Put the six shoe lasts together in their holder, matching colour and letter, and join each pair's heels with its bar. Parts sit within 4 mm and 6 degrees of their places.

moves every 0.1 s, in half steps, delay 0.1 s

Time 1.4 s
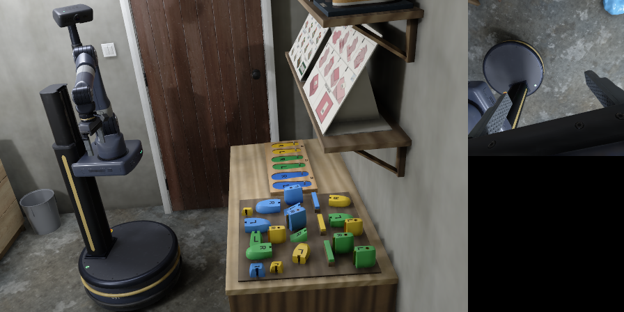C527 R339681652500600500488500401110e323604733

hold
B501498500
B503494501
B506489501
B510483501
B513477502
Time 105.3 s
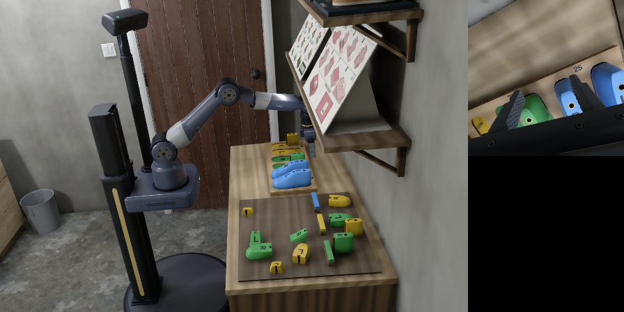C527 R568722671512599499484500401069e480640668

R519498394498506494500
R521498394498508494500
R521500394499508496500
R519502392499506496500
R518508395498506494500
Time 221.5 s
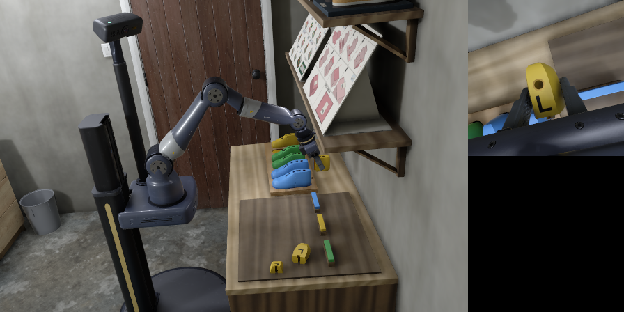C527 R568718644541591499498499400042e469627639

R476496605502498499500
R476496605
R479498602
R478498604
R478498604
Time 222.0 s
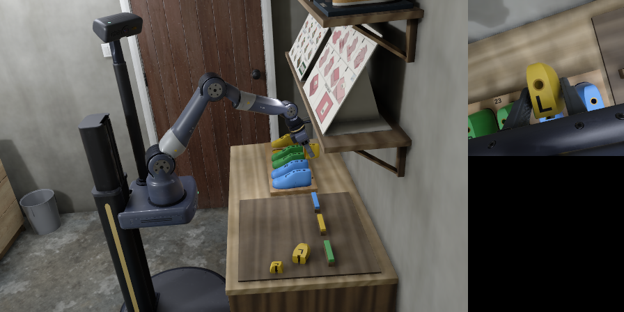C527 R563718673541591500499500400042e466627652

R478498604
R477498602
R478496604
R479498602
R480498604500498500500
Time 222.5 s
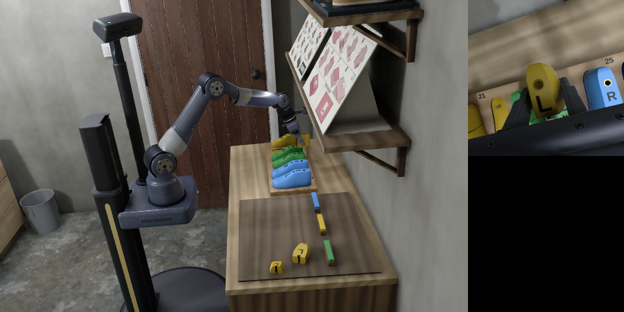C527 R558718699541591500499500400042e465630663

R479500602
R479510602
R479524596
R482542578
R487552555
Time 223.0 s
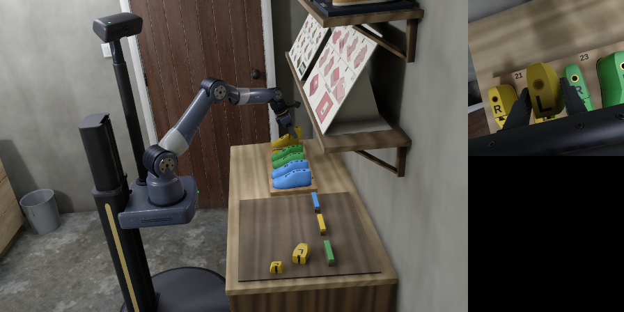C527 R553722727540591500500500400042e465639678

R493546530
R497528509
R497510499
R497502497
hold
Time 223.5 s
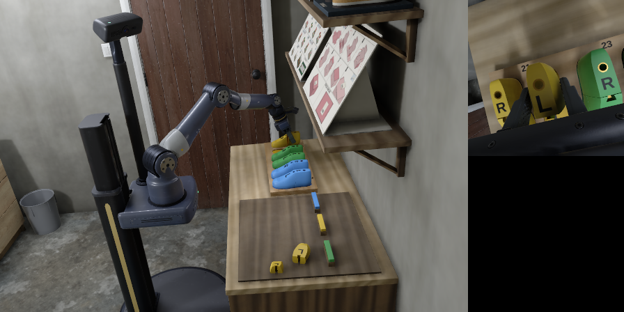C527 R552731732540591500500500400042e467646683

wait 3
R499498496
hold
R497496497
hold
hold
R499508498
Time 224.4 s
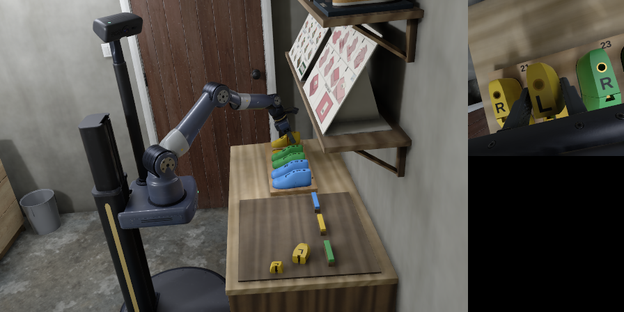C527 R552731732541591500500500400042e467646683

R499520496
R499528496
R497528499
R497526499
R497524499
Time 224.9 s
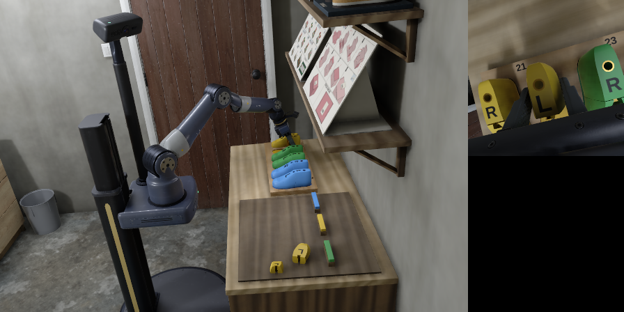C527 R552737732540591500500500400042e468649684

R497518499
R499512498
hold
hold
hold
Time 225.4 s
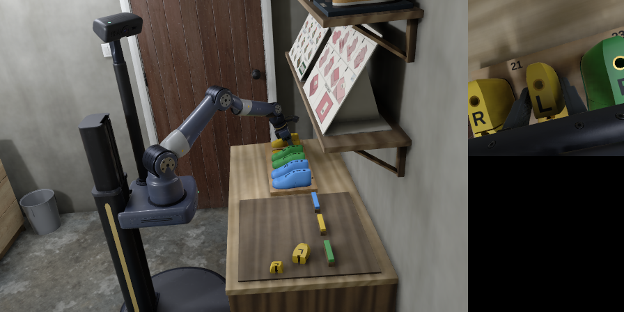C527 R552742732541591500500500400042e469651685

R497500499502500499512
hold
hold
hold
R499488496
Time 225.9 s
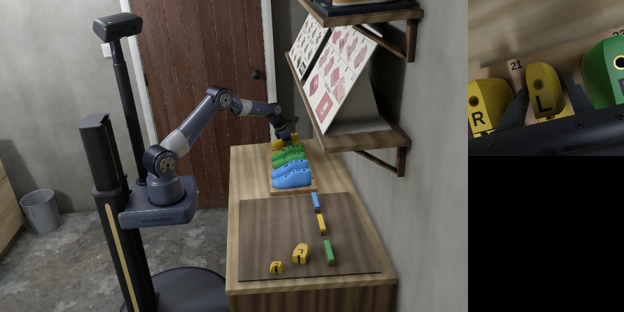C527 R552742732541591500500501400054e469651685

R499474498
R497454499
R497432499
R499426496
R499436496
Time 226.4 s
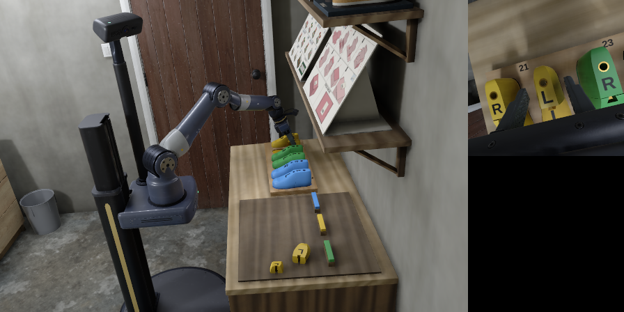C527 R552731732541591501500501400054e467647683

R497456480499504503500
R496480455499512503500
R492494427501520504515
R490498406502526506500
R488498394500528506500
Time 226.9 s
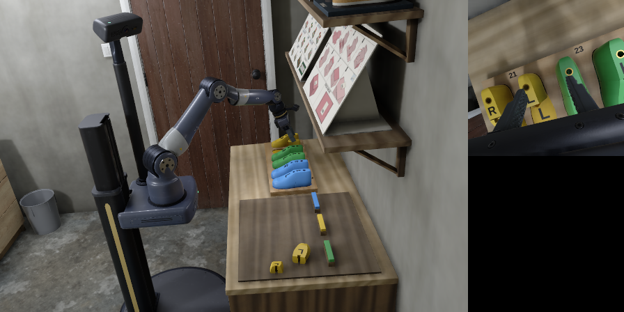C527 R551724720538592497489501401063e465639678

R488498390500530506500
R488498390502530506500
R488498388503530508500
R487498391503530508500
R486500389502530506500
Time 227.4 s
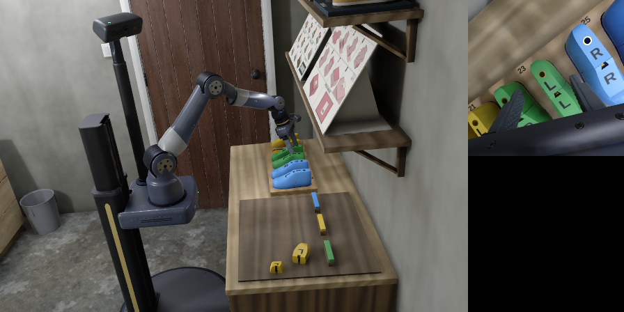C527 R548724691530595489462501408069e464630665

R487498391502530506500
R488498390502530506500
R489498392502530506500
R487498391504530505500
R487500391504530505500
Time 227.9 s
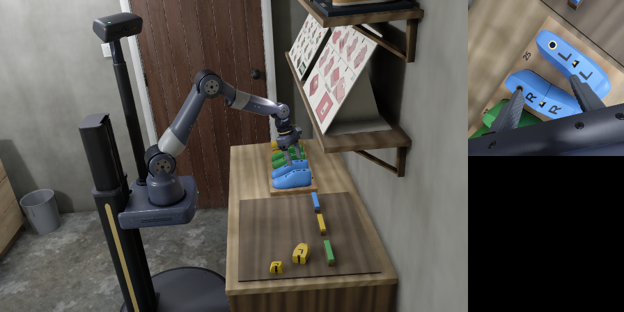C527 R544724658520597484435501424069e463623649

R487498392504530505500
R489498392504530505500
R488498390504530505500
R488500394506530504500
R488500394505530503500
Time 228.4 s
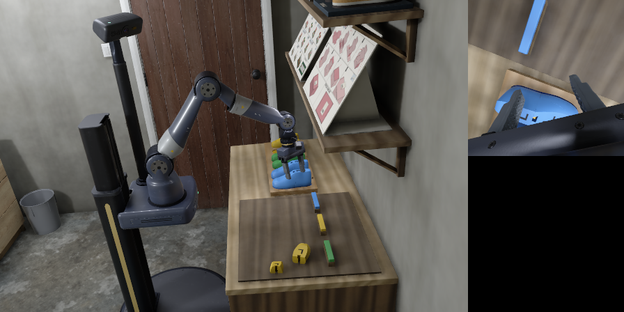C527 R542724632512598484418500443069e463622639

R487498392505530503500
R488498394505530503500
R490498394505530503500
R488500394505530503500
R490500394505528503500
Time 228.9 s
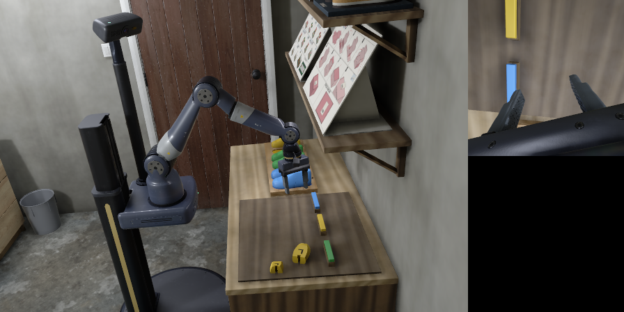C527 R538724600504599487404501472069e464624622

R490500396505528503500
R490500396506530500500
R488498394506530500500
R488498394506530500500
R490500394504530501500
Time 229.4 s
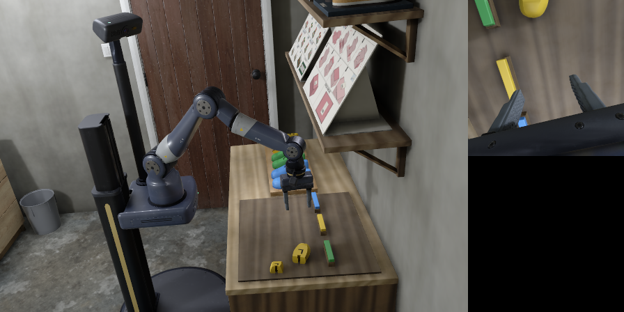C527 R536724574501600493400500496069e466628610

R491508398504530501500
R491524398506530498500
R492538406506528498500
R492552412504524499500
R493552429504520499500
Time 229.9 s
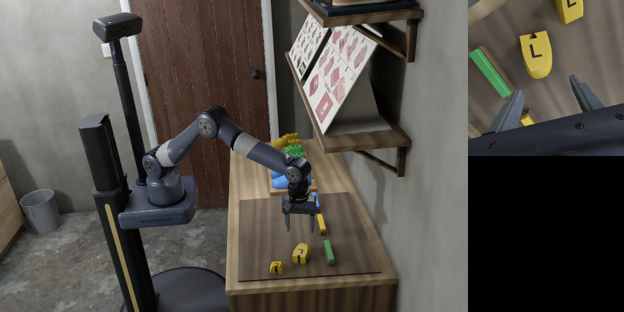C527 R534731546500600499403500524069e468640593

R494538456502514499500
R497520478
R500506494499502498500
hold
hold
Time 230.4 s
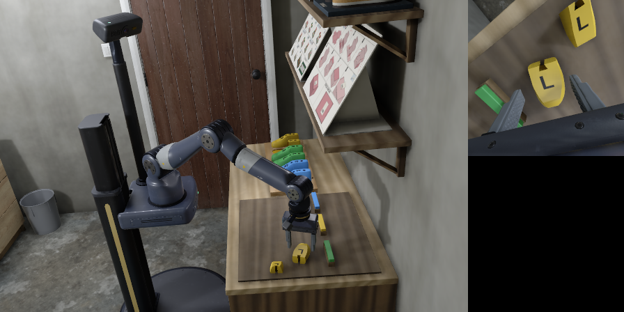C527 R533738537500600500405500532069e470650585

hold
hold
R497498503
R497498505
hold
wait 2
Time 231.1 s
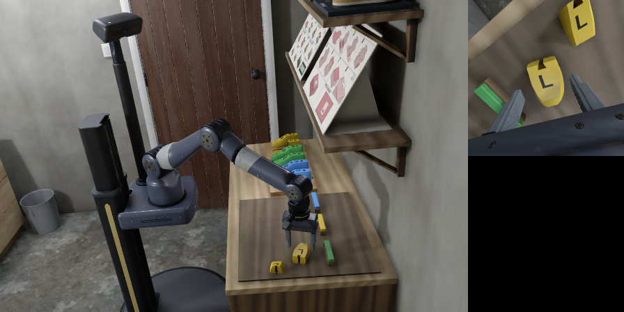C527 R533738538500600500405500532069e470649586

R498516501
R496534501
R496538501
R498526501498498501460
R498516501498498501460
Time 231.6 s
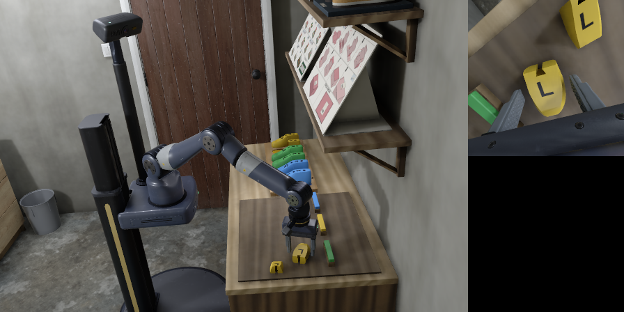C527 R533745538500600500405500532069e471652585

R498506501500500500460
R498500501500500500460
R498500501500500500490
R498500501500500500490
R498500501500500500490
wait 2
R498484501
R497466505
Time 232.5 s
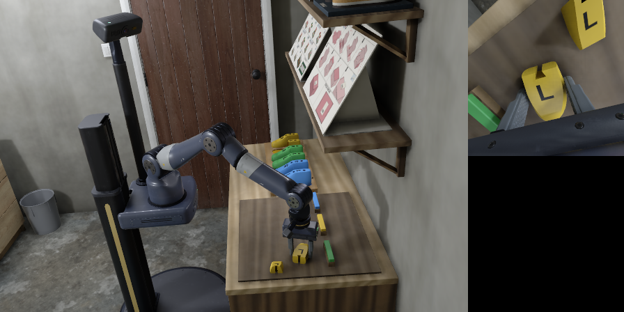C527 R533746538500600500405500531053e472653585

R499440522499496498500
R499424540500490500500
R501418559500484500500
R499424574500478500500
R499434585500476500500
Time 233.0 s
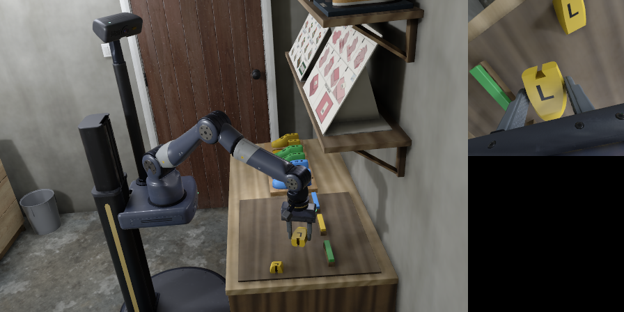C527 R533731546500600499403500525053e468642591

R499446591501476502500
R501468597503474501500
R501484603502472499500
R499494606500470500500
R499496604500470500500
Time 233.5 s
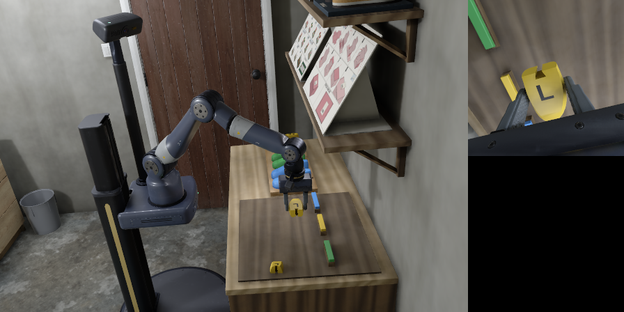C527 R534720571500600500400500500053e464628606

R501498603500472500500
R499498604502472499500
R499498604502470499500
R500498601500472500500
R501498603500472500500
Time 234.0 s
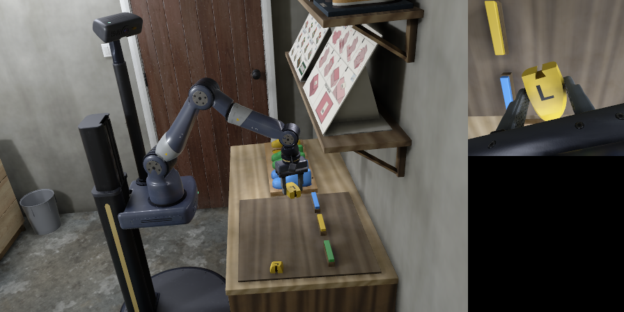C527 R534719600500600499404500473053e461622619

R499498606500472500500
R499498604502472499500
R500498601502470499500
R500498601500470500500
R500498601500472500500
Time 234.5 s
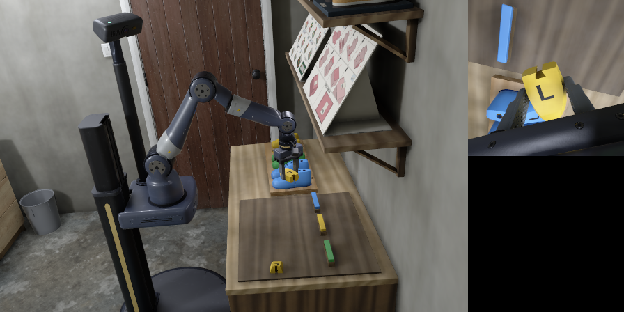C527 R535719631501600499416500445053e461620634

R500498601500472500500
R500498601502472499500
R501498603502472499500
R501498603500472500500
R498500602500472500500
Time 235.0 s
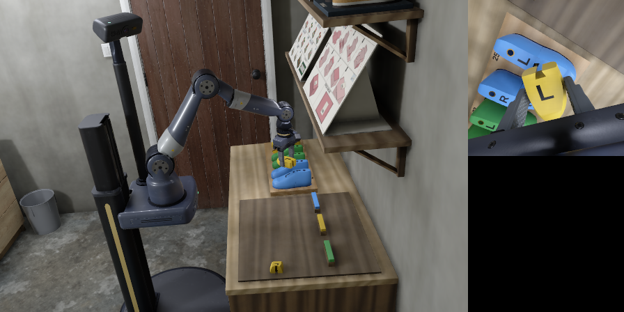C527 R535719657501600499432500427053e461621644

R501498603502470499500
R501498603502470499500
R501498603500472500500
R498498602500472500500
R498498602502470499500
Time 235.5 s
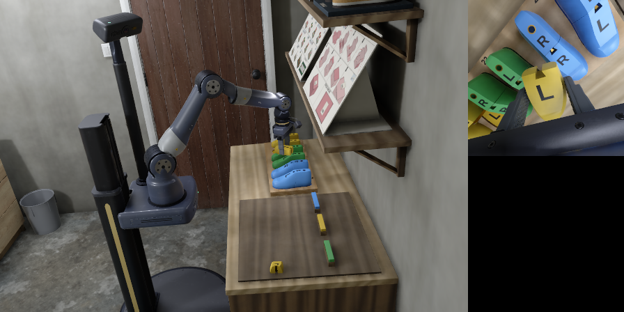C527 R536719685501600499454500411053e464626657

R500498601502470499500
R501498603500472500500
R500498601500472500500
R501500599502472499500
R501504592502474499500
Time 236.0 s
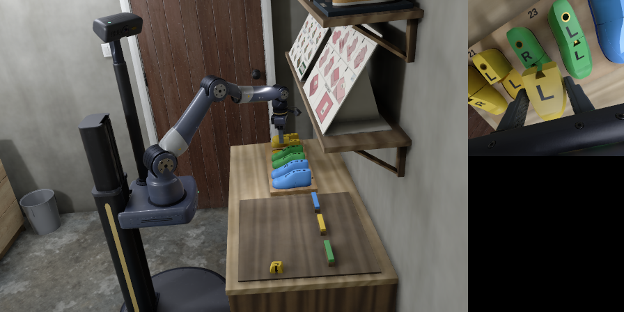C527 R537719716501600499483499401053e468640675

R499508580502478499500
R498514556500484500500
R498516532500490500500
R500510513
hold
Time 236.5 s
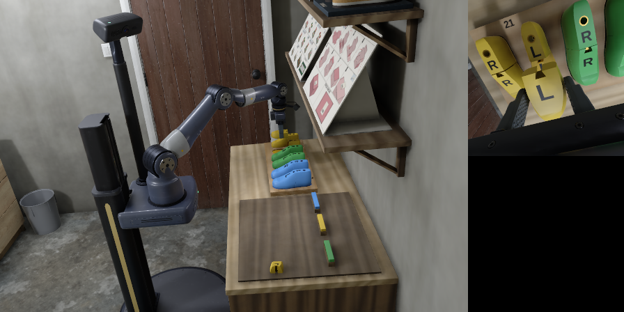C527 R537723733501600499499499400053e470650683

hold
hold
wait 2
R498496494
hold
hold
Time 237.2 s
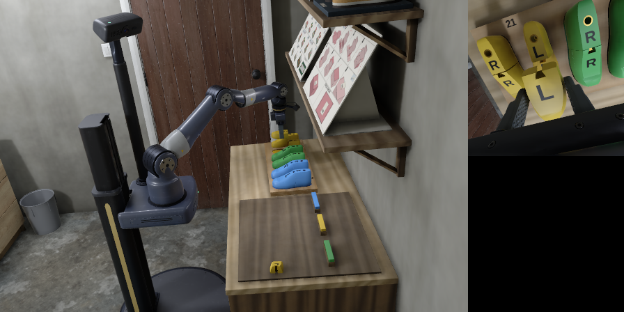C527 R537723733501600500499500400053e470650683

R497498497
hold
hold
R497510499502498499500
R497522499
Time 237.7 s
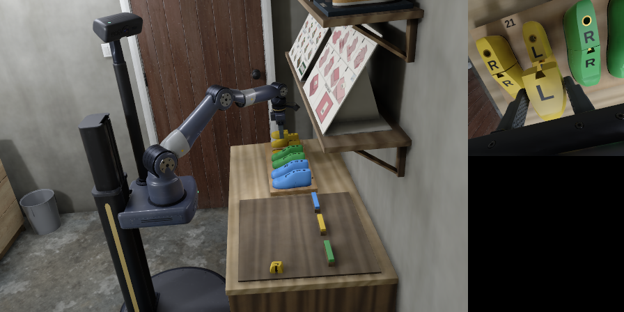C527 R537723732501600500499500400053e470650682

R499528496
R499528496
R499524498
R497522499
R497524499
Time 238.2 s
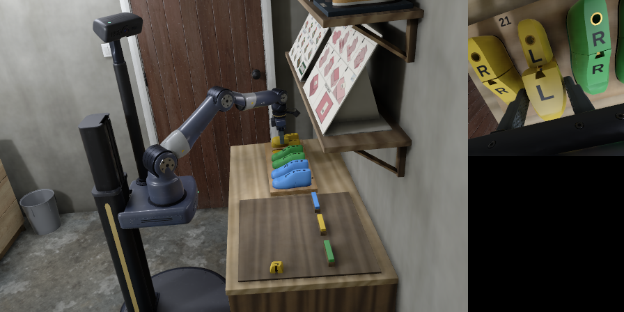C527 R537731732501600500500500400053e471651683

R499526498
R499530498
R499532498
R497532499
R497526499
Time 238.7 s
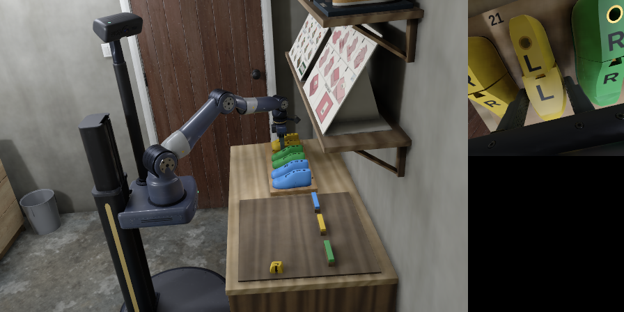C527 R537740732501600500500500400053e472655684

R497518499
R497510499
R497504499
hold
hold
R497502499501500502510
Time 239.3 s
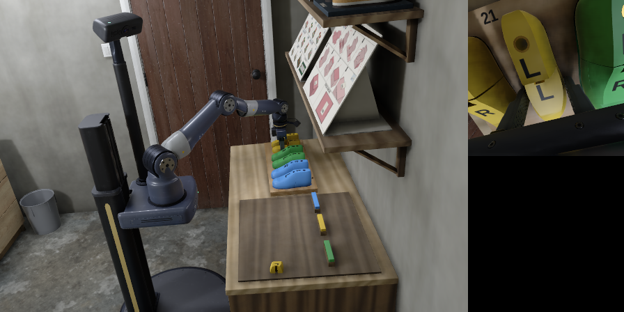C527 R537744732501600500500500400053e473657684

R497502499501500502507
hold
R499496496
R499490496
R499478498
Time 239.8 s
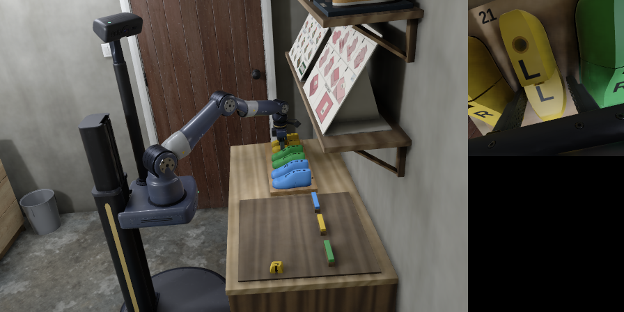C527 R537744732500600500500500400060e473657684

R497458499
R497438499
R497432492
R497446478500504500500
R494466456500510500497
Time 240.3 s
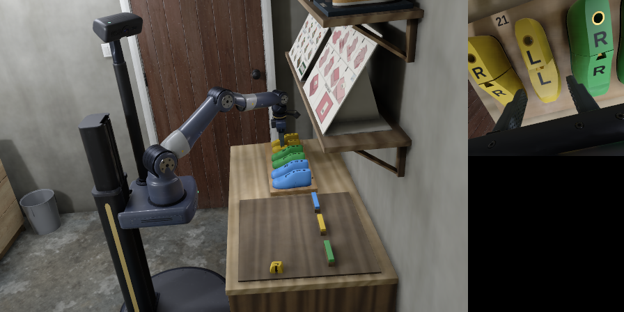C527 R537730730501600500499500400060e471650682

R492484431500516500500
R487494410500520500500
R485496398500524500500
R485496393500524500500
R485498393500524500500
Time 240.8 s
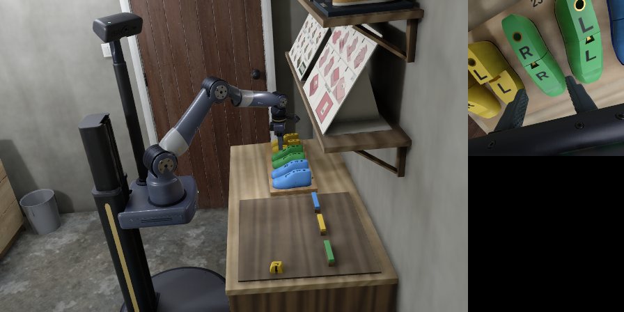C527 R534728707501600501480501402057e467634668

R485498393500524500500
R484498396500522500500
R485498393498522501500
R485498391498524501500
R485498393500524500500
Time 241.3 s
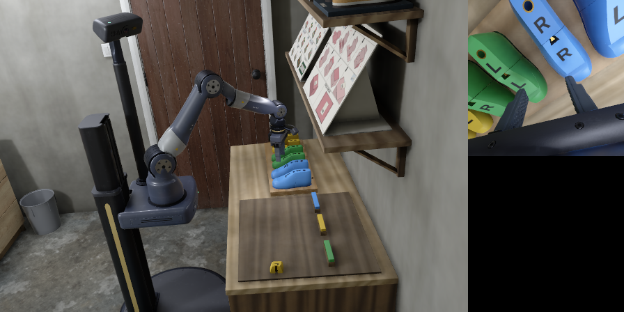C527 R531728681501600500461501408057e463626657

R486498395500524500500
R485498393498524501500
R485498393498524501500
R486498395500524500500
R486498395500524500500
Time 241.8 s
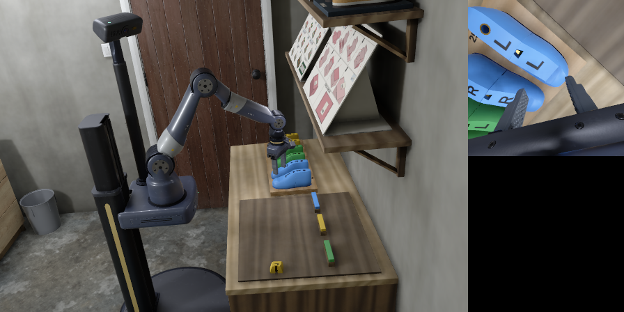C527 R527728652501600500441501420057e460620643

R486498395498524501500
R485498393498524501500
R485498393500524500500
R486498395500524500500
R486500395500524500500
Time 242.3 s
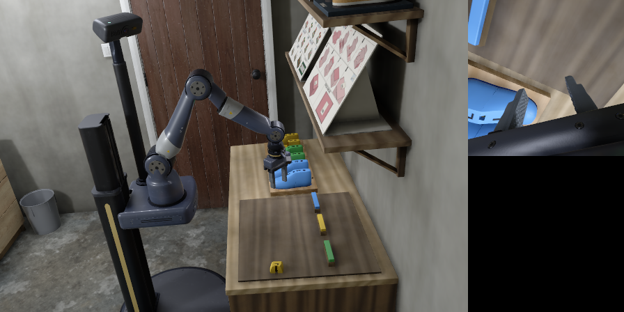C527 R523728623501600501424501435057e457617630

R486500395498524501500
R485500393498524501500
R486500395500524500500
R486498395499522498500
R486498395497522499500
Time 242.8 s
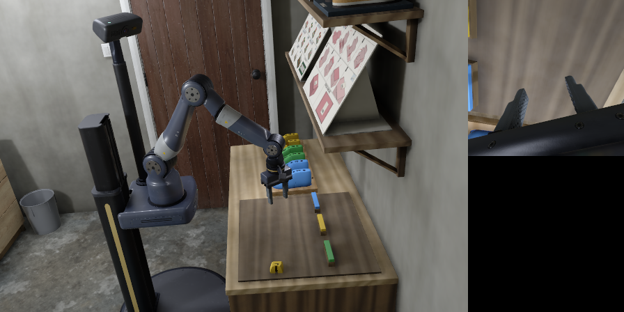C527 R519728591501600501410501456057e456619615

R486498395498524501500
R487500397500524500500
R486500395500524500500
R486500395498524501500
R486498395498524501500
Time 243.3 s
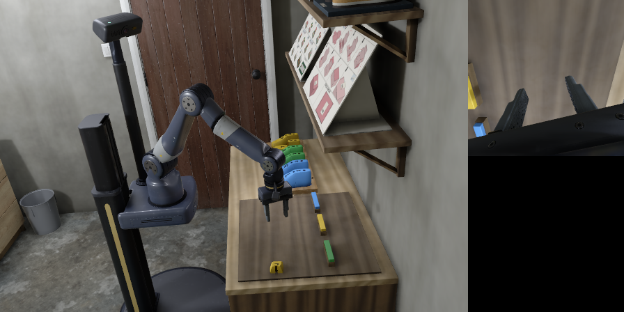C527 R516728565501600500403501475057e456622604

R487498397500524500500
R487502397500524500500
R487510397498524501500
R486520401498522501500
R489536409500520500500
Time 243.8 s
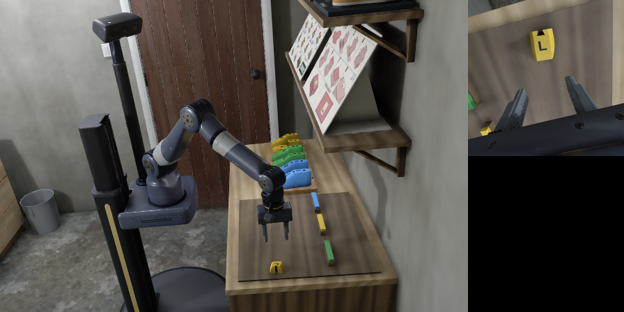C527 R512729537500600500400500498057e457631589

R490544425499516498500
R492536452497512499500
R497520478
R497508492
hold
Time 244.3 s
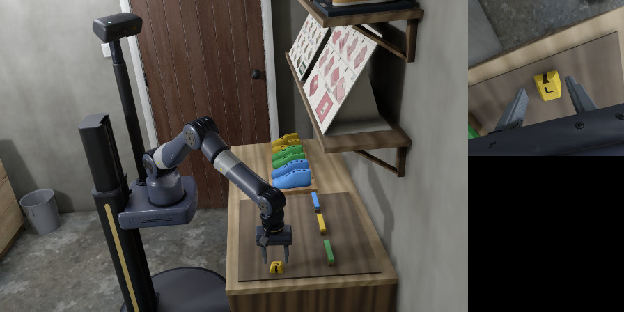C527 R510738522500600500400500509057e458643578

hold
hold
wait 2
R499500504
hold
R499498504
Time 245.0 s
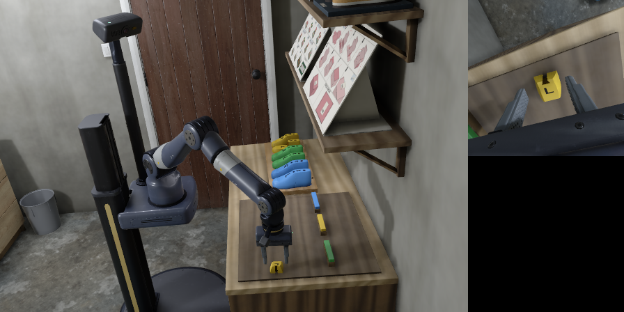C527 R510738523500600500400500509057e458643578

hold
hold
R498522501501502502500
R498542501
R498544501502502499500
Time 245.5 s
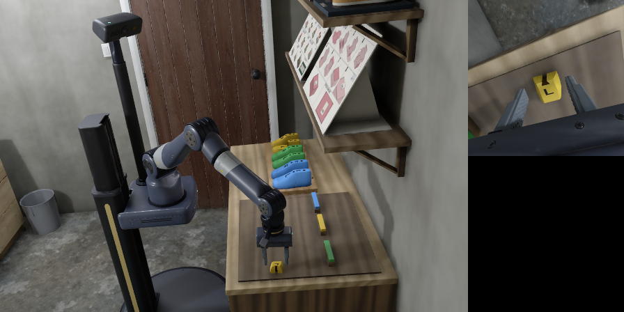C527 R510743523499600500400499509057e460645577

R498532501
R498520501500500500500
hold
hold
R499498503500500500460
R499498503500500500460
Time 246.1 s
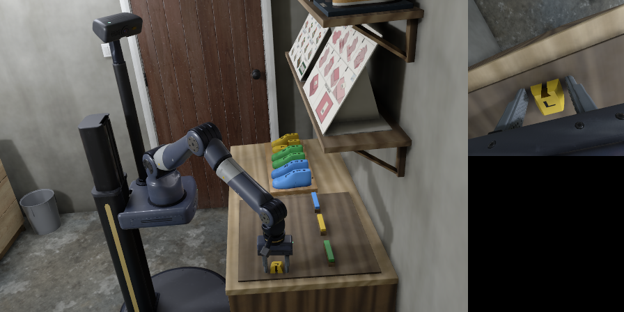C527 R510748523500600501400500510057e461648576

R498498501500500500460
R500498500499500498460
R498498501499500498490
R498498501500500500490
R498498501500500500490
